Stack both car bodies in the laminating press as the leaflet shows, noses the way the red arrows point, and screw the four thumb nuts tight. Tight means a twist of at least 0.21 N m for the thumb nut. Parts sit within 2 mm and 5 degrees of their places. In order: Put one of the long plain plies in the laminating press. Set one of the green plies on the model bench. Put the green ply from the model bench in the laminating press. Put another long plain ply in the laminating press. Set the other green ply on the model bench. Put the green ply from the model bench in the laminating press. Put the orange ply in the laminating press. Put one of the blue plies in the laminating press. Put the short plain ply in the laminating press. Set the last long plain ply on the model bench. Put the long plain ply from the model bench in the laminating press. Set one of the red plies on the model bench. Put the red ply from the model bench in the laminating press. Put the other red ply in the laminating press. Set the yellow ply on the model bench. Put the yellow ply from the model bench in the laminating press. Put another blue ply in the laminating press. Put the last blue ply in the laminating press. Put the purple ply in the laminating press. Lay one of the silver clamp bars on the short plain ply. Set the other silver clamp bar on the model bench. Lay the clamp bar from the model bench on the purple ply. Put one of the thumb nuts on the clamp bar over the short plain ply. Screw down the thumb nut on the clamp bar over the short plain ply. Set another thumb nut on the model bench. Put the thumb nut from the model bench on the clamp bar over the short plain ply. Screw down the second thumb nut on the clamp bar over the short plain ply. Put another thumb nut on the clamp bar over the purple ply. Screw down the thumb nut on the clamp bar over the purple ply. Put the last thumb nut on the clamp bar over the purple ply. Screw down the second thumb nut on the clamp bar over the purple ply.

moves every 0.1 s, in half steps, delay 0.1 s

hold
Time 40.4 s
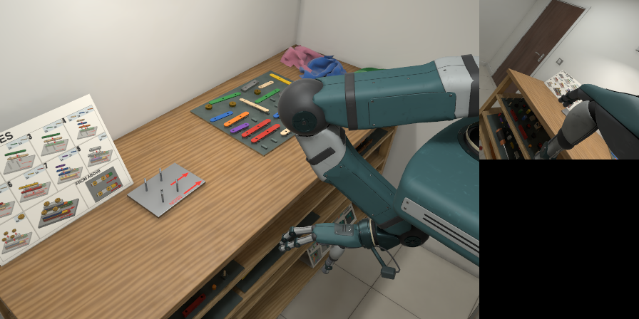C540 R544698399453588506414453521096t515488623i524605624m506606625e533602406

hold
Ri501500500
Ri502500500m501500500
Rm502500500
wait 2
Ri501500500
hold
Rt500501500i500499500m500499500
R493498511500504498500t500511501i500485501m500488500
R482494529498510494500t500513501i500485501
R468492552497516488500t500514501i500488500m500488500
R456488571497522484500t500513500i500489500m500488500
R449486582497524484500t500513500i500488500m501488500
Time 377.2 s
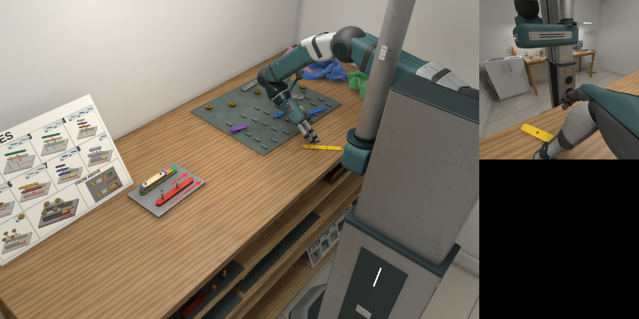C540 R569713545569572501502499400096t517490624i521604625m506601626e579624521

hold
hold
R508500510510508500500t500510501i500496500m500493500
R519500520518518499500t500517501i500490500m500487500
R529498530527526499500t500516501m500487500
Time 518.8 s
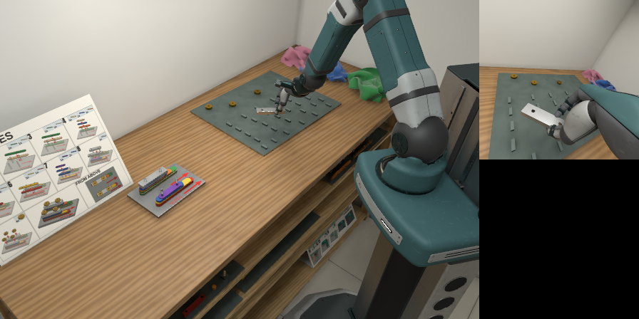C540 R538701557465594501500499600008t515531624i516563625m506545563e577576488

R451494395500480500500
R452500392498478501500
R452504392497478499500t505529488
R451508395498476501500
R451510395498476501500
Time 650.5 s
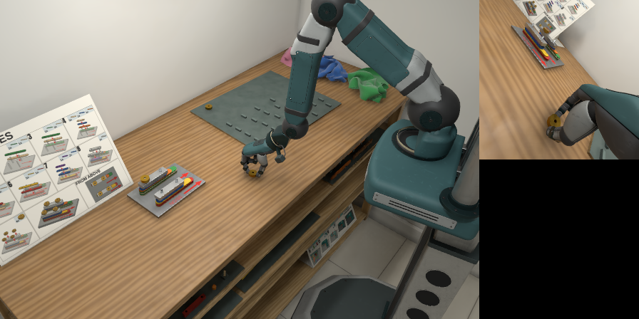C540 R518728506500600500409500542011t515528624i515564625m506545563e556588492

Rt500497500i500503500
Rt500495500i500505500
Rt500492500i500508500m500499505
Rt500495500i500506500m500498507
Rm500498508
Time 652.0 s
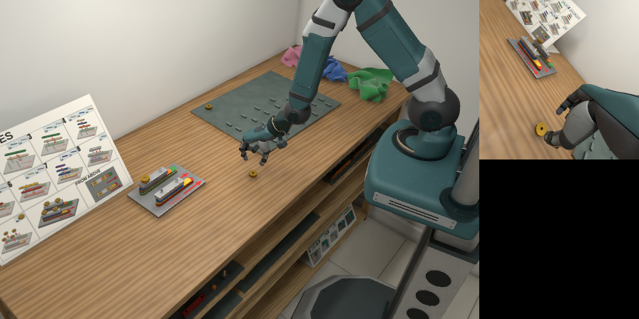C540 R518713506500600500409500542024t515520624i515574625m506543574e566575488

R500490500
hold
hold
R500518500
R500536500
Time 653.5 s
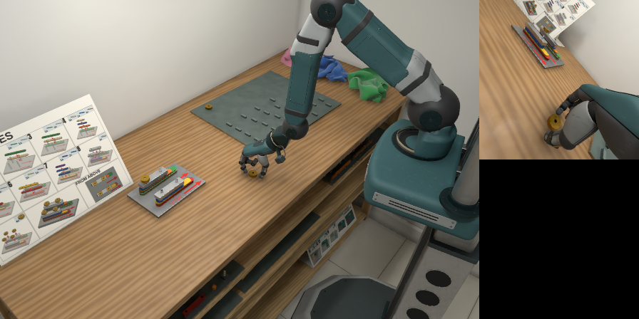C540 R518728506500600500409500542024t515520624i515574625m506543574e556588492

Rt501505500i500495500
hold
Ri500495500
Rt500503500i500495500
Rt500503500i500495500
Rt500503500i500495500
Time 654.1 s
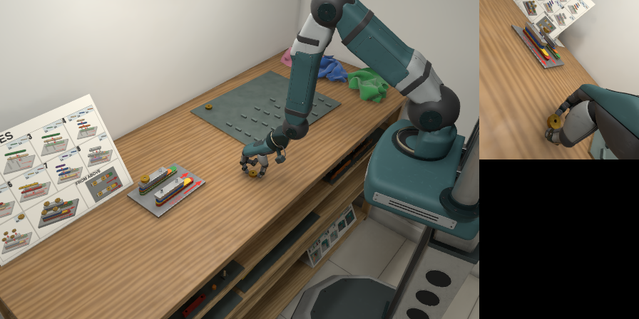C540 R518728506500600500409500542015t515525624i515567626m506543574e556588492

Rt500504500i500495500
Rt500499500i500499500
Rt500504499i500494498m500500499
Rt500510498i501489497m500500497
Rt501513497i502487496
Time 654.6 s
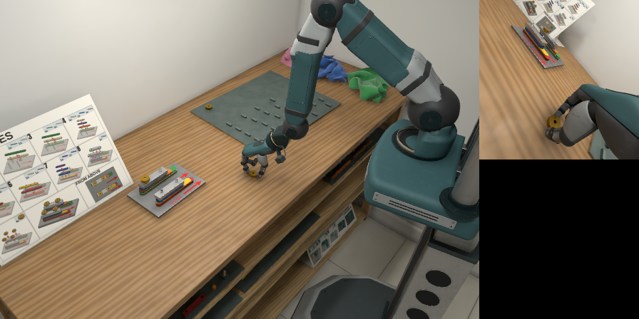C540 R518728506500600500409500542012t515527624i515563625m506543573e556588492

Rm500500497
Rt501514496i502487496m500500497
Rm500500497
Rm500500497
hold
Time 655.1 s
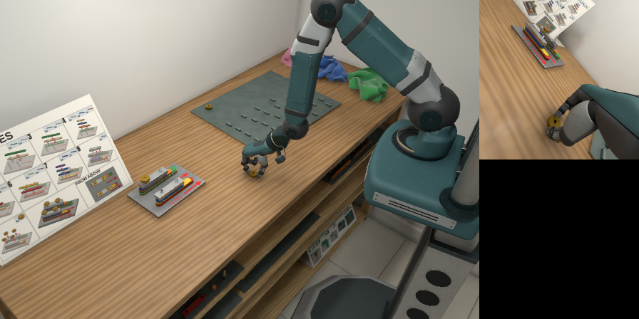C540 R518728506500600500409500542011t515528624i515563625m506544568e556588492

Rt501513497m500500497
R500494500
R500482500m500500497
R498460499
R498436499
R477428497500498500500m500501499
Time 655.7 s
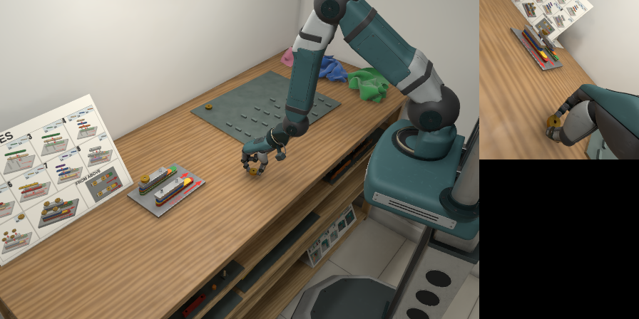C540 R518724506500600500409500542011t515527624i515563625m506544564e558584491

R442442493500492500500
R407462489500490500500
R389478486498488499500
R385484484500488500500
R385486484500488500500
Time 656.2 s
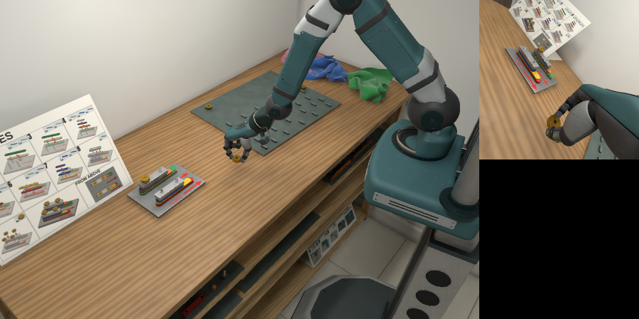C540 R498711504500600500406500535011t515527624i515563625m506545563e561579484

R385488484500490500500
R385488484499492502500
R386488482499492502500
R386488482499492502500
R387488485501492503500
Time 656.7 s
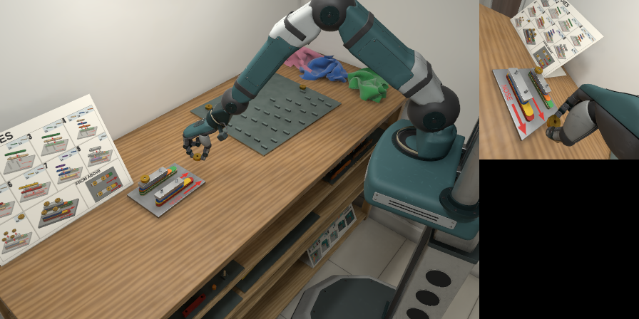C540 R468708501501600500404501527011t515527624i515563625m506545563e551590481

R389490486501492503500
R404490486
R422492489499496502500
R449494492
R477498497
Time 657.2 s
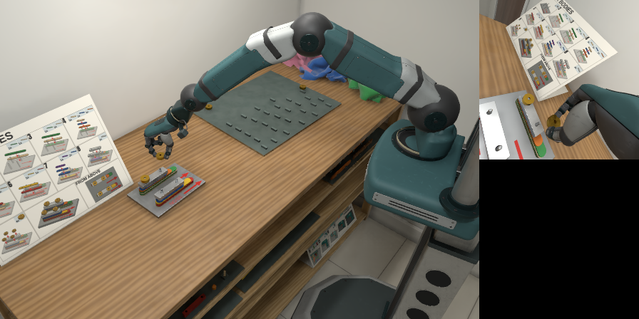C540 R445706498501600500402501522011t515527624i515563625m506545563e544602480

hold
hold
hold
R500514500
R500526500
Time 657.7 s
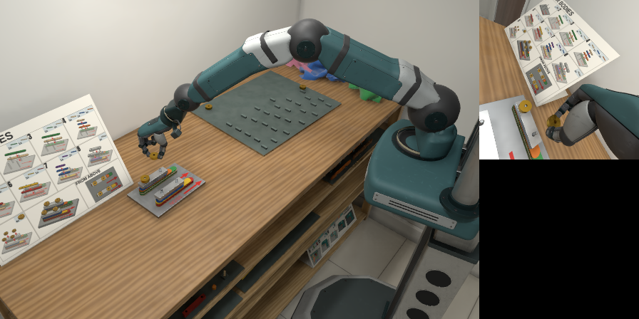C540 R442706498500600500402500521011t515527624i515563625m506545563e542605480

R500530500
R500524500
R500512500
hold
hold
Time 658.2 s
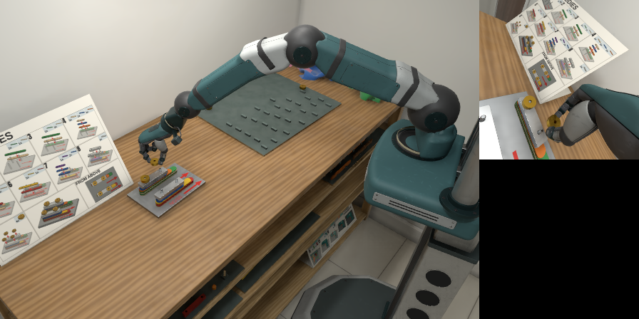C540 R442711498500600500402500521011t515527624i515563625m506545563e541608480

hold
R500502500
R499506502
R499506502
R500506500
R500504500
R500506500
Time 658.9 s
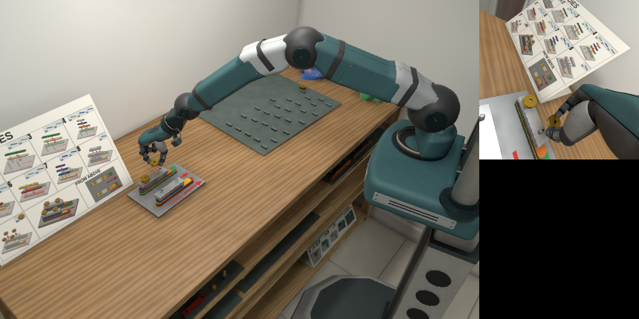C540 R442713498500600500402500521011t515527624i515563625m506545563e541609480

R500506500
R502506501
R502506501
hold
R500504500
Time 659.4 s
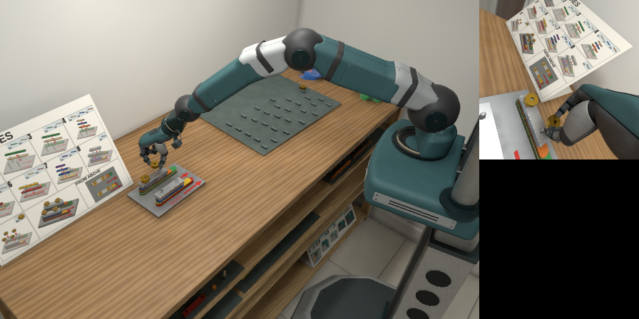C540 R442714498500600500402500521011t515527624i515563625m506545563e541610480

R500504500
hold
hold
hold
R500492500
R500484500
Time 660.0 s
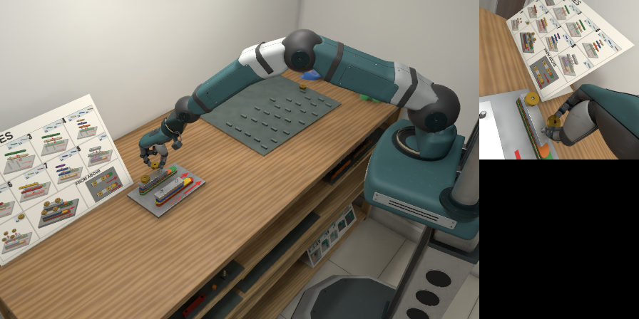C540 R442715498500600500402500521011t515527624i515563625m506545563e540610480

R500480500
R500482500
R500488500
hold
hold
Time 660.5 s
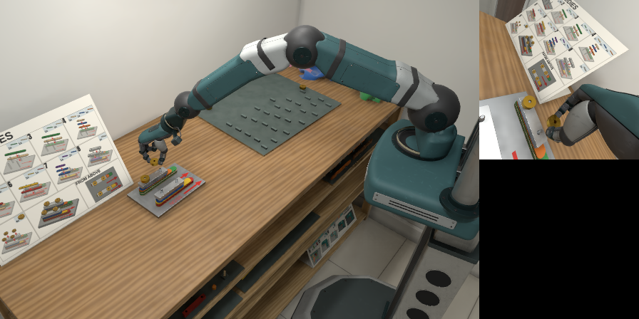C540 R442711498500600500402500521011t515527624i515563625m506545563e541608480

hold
R516486503
R535476504500502500500
R562480508500504500500
R586492512500504500500
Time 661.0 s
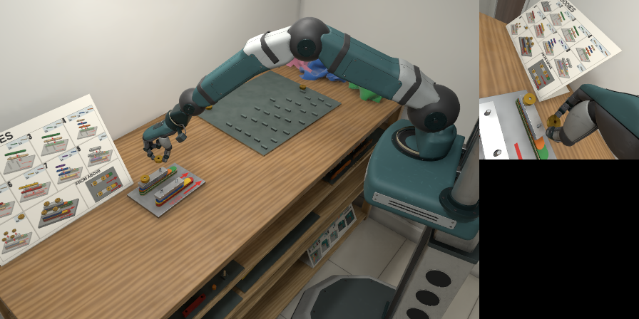C540 R449708499500600500403500523011t515527624i515563625m506545563e545600480

R601498512500506500500t500514496
R608500513501506498500
R609500513499506497500
R609500515499508497500
R610500516499508497500
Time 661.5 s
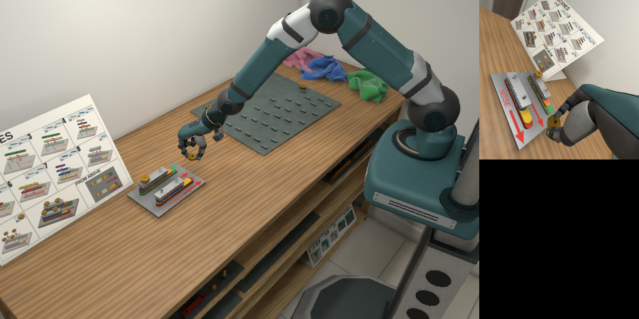C540 R473708501499600500404499528011t514528624i515563625m506545563e553587482

R610500516501508498500
R610500516500510500500
R609500515500510500500
R604500516499510497500
R598500515499510497500
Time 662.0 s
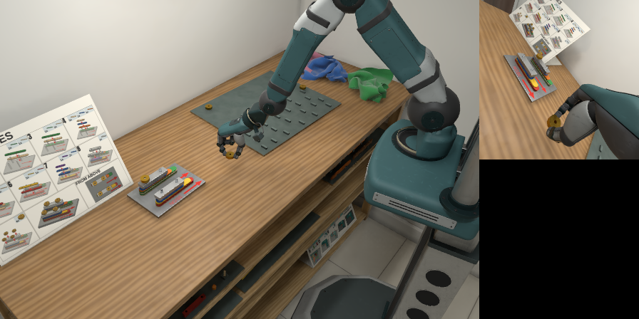C540 R505708504499600500407499537011t514528624i515563625m506545563e566574484

R582500513499510497500
R561500510501508498500
R534500508
Rt502514497i502488497
hold
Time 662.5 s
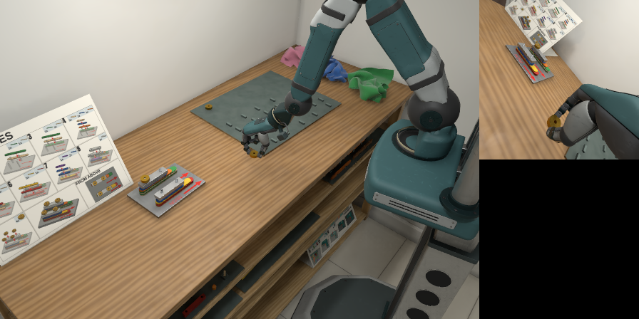C540 R518708506500600500409500542011t514528624i515563625m506545563e570571486

hold
R502522501
R500544500
R498562499
R500566500
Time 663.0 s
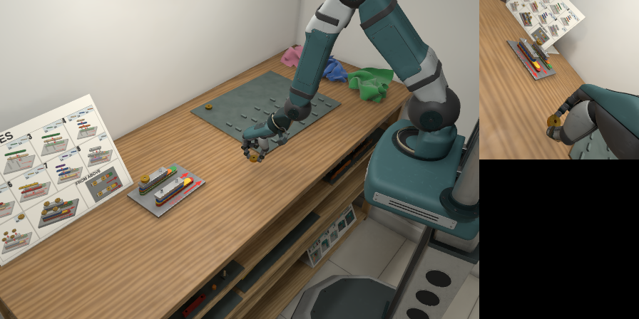C540 R518715506500600500409500542011t515529624i515564626m506545563e564577489

R502558501
R500544500
R500534500
R500526500
R500514500
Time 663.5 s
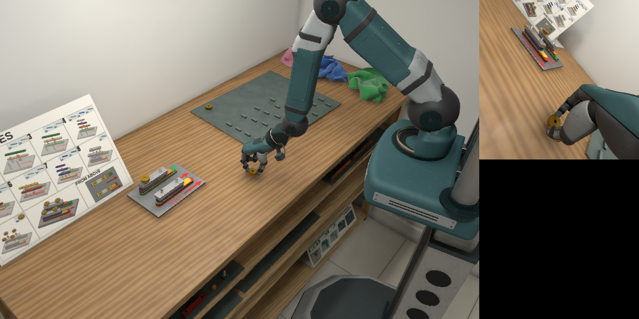C540 R518727506500600500409500542011t515529624i515564626m506545563e557586492

hold
hold
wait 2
R500488500
R500472500
R500448500
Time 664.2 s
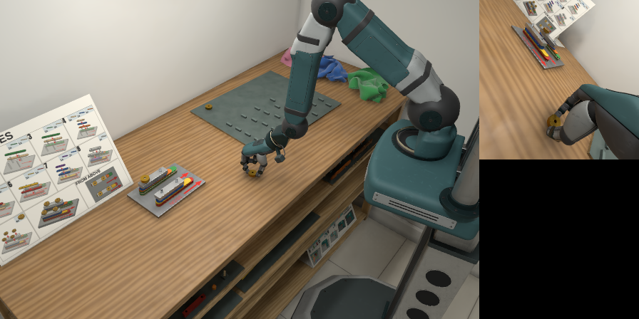C540 R518726506500600500409500542011t515529624i515564626m506545563e558585492

R492430499500500500500
R459434494500496500500
R422454489500490500500t503512496i502486495
R397472487500488500500
R387482485500488500500
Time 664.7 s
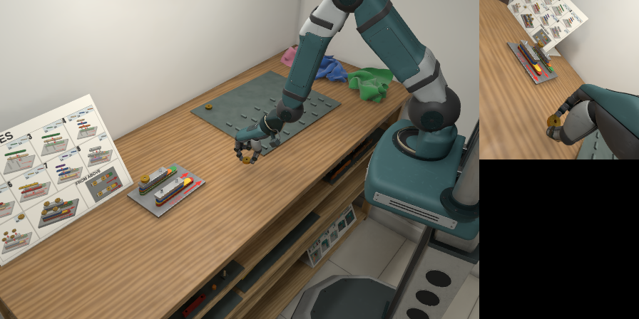C540 R510713505500600500408500538011t515529624i515564626m506545563e564577486

R385486484500490500500
R385488484500490500500t501514497i502488497
R385488484500490500500
R384488482499492502500
R385488484499492502500
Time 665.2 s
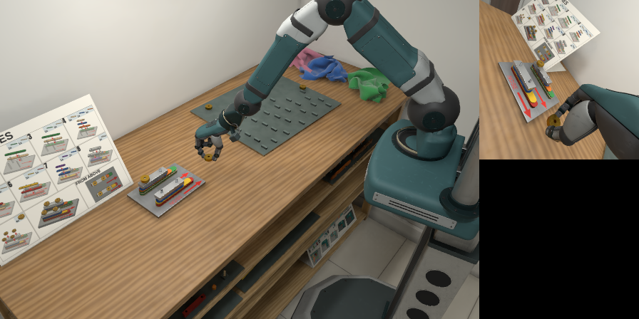C540 R480709502501600500404501529011t517528624i515564626m506545563e556584483

R387488485501492503500t500512496i502486496
R389488486501494503500
R396490484499494502500
R414492488
R437494491501496503500
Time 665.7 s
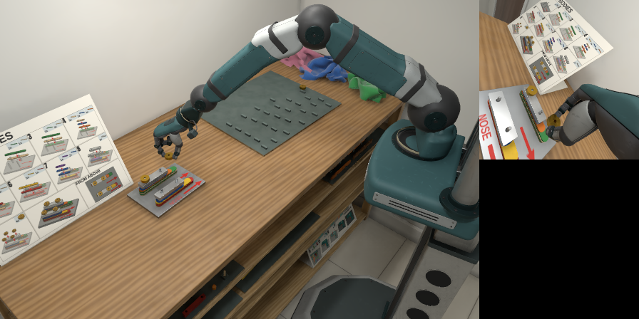C540 R451706499501600500403501523011t516528624i515564626m506545563e546598480

R463496495
hold
hold
hold
R502512501
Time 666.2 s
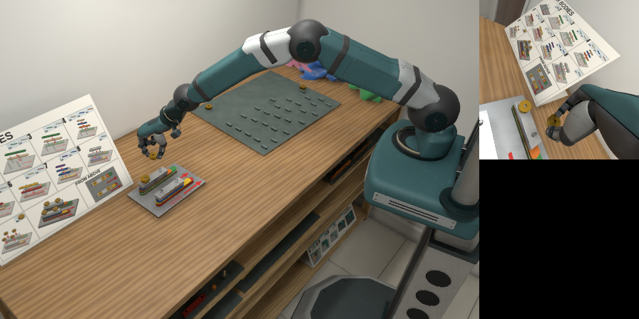C540 R442705498500600500402500521011t516528624i515564626m506545563e543604480

R503526499
R502530501
R502524501
R500512500
R500504500
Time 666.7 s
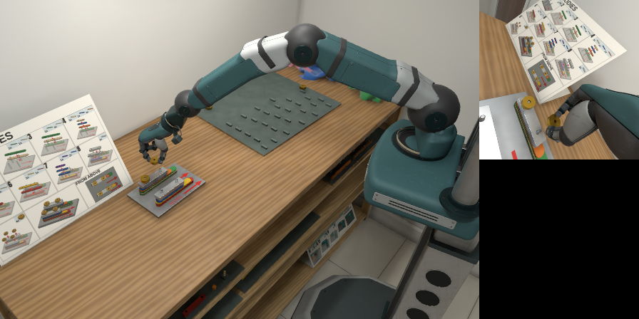C540 R442711498500600500402500521011t516528624i515564626m506545563e541608480

hold
hold
R509500493
R516500487t499513497
R521498485500498500500
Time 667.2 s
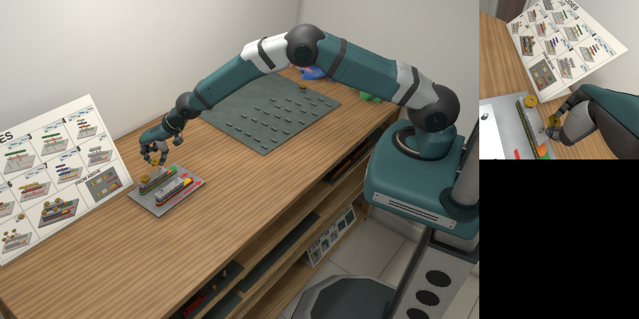C540 R443712497500600500402500521011t516528624i515564626m506545563e541607480

R519498486
R513500490
hold
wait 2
R500500500
R500504500t502513497
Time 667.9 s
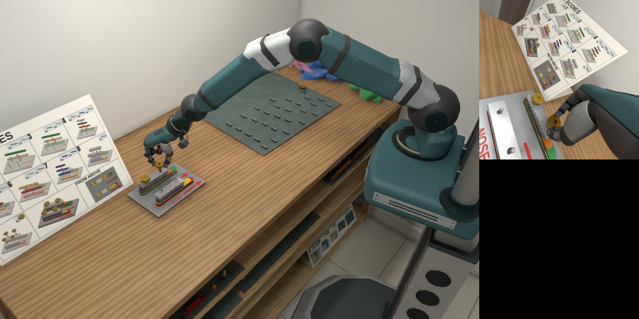C540 R446711495500600500402500520011t514528624i515564626m506545563e543604479

R498506499
R498506499
R501506498
R502506501
R500506500
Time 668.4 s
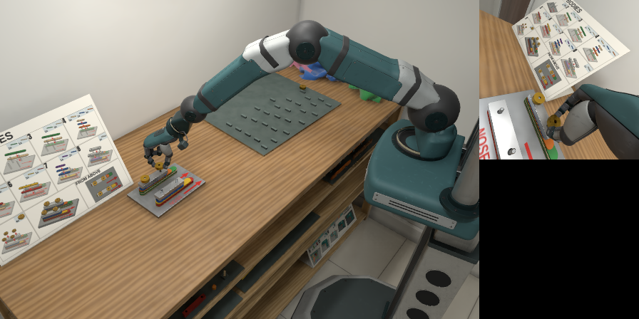C540 R446713495500600500402500520011t515528624i515564626m506545563e542605479

R500506500
R500506500
R500506500
R500504500
R500504500
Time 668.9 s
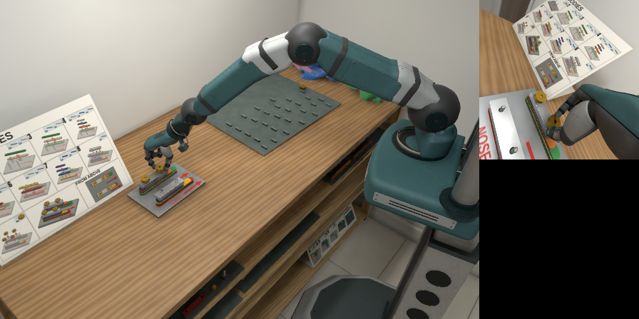C540 R446714495500600500402500520011t515528624i515563626m506545563e542606479

hold
R500500500
hold
Rt503514496
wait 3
Rt502512497i501488497
Rt501505499i501495499
Rt500499500i500501500
Rt500497500i500502500
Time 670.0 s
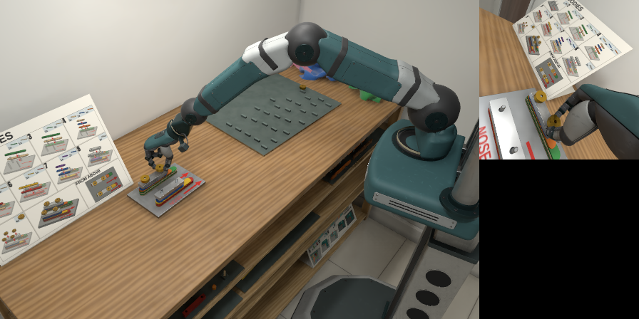C540 R446714495500600500402500520011t515528624i515564626m506545563e542606479

Rt500496500i500504500
hold
Rt500499500i500503500m500500502
Rt500501500m500499506
Rm500498507
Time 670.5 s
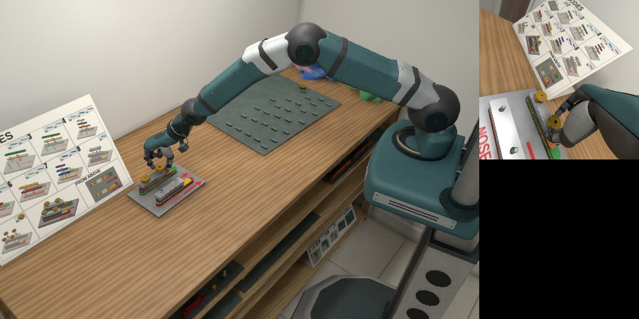C540 R446715495500600500402500520018t515524624i515569626m506544566e542606479

Rm500499507
R502502501501500498500m500500505
R507504494501498498500m500500502
R513502486m500501502
R513500490
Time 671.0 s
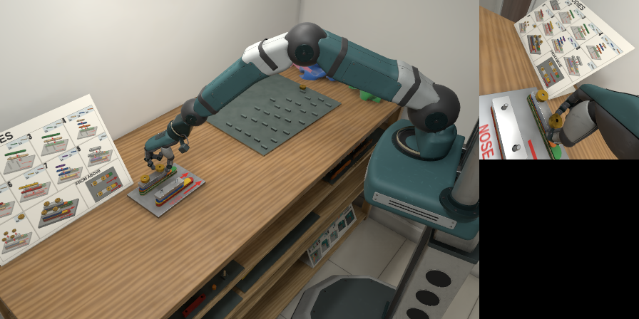C540 R447715493500600500402500519017t515525624i515570626m506543573e542605478

R508500506
R511500520500504500500i500496499
R517500531500506500500i500495499
R497500529i500493498
R460500522i500492498
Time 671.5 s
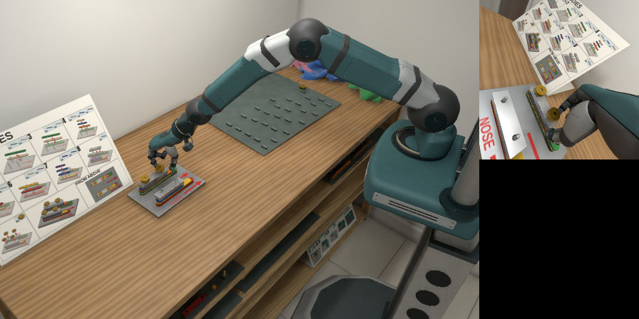C540 R449715498500600500402500522017t515525624i515570625m506544574e543604480

R456500501i500497499
R483502478500496500500i500501501
R495498465499494502500t502501500i500502501
R488498462499494502500t506503500
R502500468500496500500t507506500
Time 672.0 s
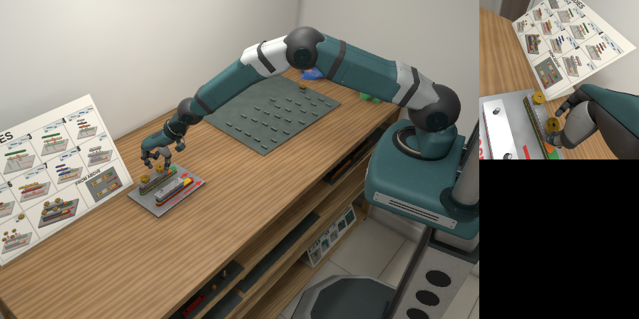C540 R444715495501600500402501519022t510519625i515569625m507544574e541609479

R538500477t508510499
R543498501499502502500t504508499
R520498524499504502500t500501500
R506502537501506498500t498499500
R513502540499506497500t498498500i500495499
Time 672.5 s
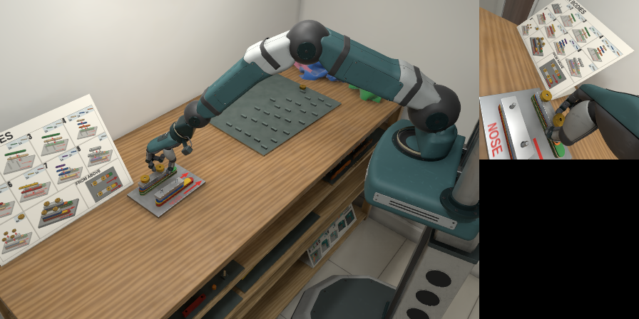C540 R448715494500600500402500520017t517526624i515573626m507544574e542604479

R497500533i500494499
R462498523500502500500t499499500i500493499
R456500501
R481502479500496500500i499500500
R495498465499494502500i500501500
